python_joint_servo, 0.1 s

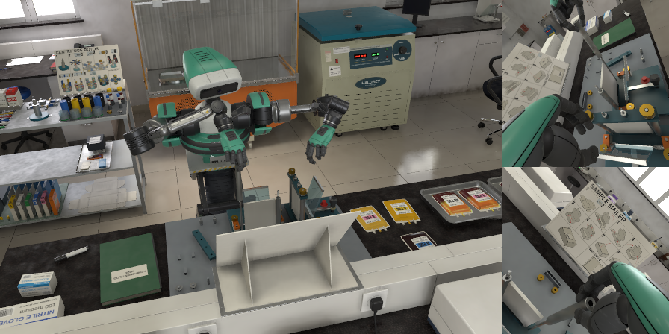R joints 112 24 -72 104 72 -93 62, 478 30 360, 5 -1 -100, 96 26 5, 8, tips 15 35 124, 23 55 125, 6 61 125, -10 43 56, -22 41 51. L joints 107 86 -74 103 120 -85 -37, 428 343 314, 0 0 -100, -50 86 0, 24, tips 15 -27 124, 23 -66 126, 7 -67 125, -10 -40 66, -22 -39 59. Torso joints 239. Base. Camera 1816 -171 1187, -84 15 -52, 21 98 -4
right.servo_j([1.950, 0.420, -1.263, 1.809, 1.252, -1.623, 1.080])
right.gripper.move(0.008)
right.move_thumb(0.015, 0.035, 0.124)
right.move_index(0.023, 0.055, 0.125)
right.move_middle(0.006, 0.061, 0.125)
right.move_ring(-0.010, 0.043, 0.056)
right.move_little(-0.022, 0.041, 0.051)
left.servo_j([1.861, 1.494, -1.295, 1.801, 2.091, -1.478, -0.640])
left.gripper.move(0.024)
left.move_thumb(0.015, -0.027, 0.124)
left.move_index(0.023, -0.066, 0.126)
left.move_middle(0.007, -0.067, 0.125)
left.move_ring(-0.010, -0.040, 0.066)
left.move_little(-0.022, -0.039, 0.059)
torso.move(0.239)
base.move(0.000, 0.000, 0.000)

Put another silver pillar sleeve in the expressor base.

right.servo_j([1.903, 0.452, -1.315, 1.879, 1.202, -1.576, 1.125])
right.gripper.move(0.000)
right.move_thumb(0.014, 0.054, 0.117)
right.move_index(0.022, 0.049, 0.122)
right.move_middle(0.005, 0.046, 0.117)
right.move_little(-0.021, 0.041, 0.052)
left.servo_j([1.862, 1.493, -1.294, 1.801, 2.091, -1.478, -0.639])
left.move_thumb(0.015, -0.028, 0.124)
left.move_middle(0.007, -0.066, 0.125)
left.move_little(-0.021, -0.039, 0.059)
